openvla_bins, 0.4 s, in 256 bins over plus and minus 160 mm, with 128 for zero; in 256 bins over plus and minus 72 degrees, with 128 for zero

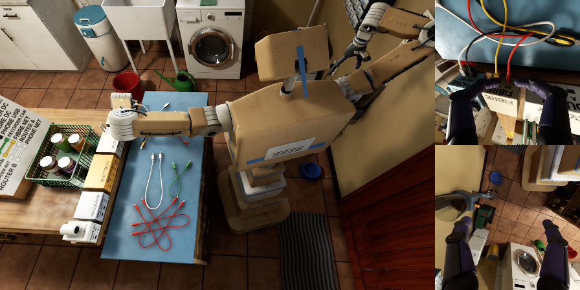R 618 -369 1102, 3 48 88, -97 23 -9, 126, tips 0 -74 146, 0 74 147. L -448 -120 1207, -19 18 96, -8 98 -20, 21, tips 0 19 130, 0 -18 130. Base. Camera 1077, -3 -48 -88

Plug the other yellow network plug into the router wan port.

128 128 128 128 128 128 255 128 128 128 128 128 128 139 124 118 104 127 130 42 128 128 128 128 128 128 128 128 128
